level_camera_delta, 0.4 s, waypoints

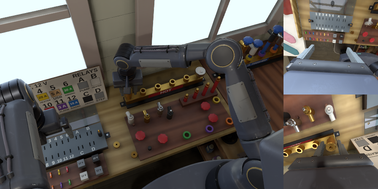R -48 806 513, 0 100 0, -99 0 -14, 43. L -252 607 225, 0 100 0, 94 0 35, 110. Base. Camera 884, 1 85 53, 100 -1 0

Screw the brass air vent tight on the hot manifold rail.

R499500500500501500476 L500500500500500500500 B500500500
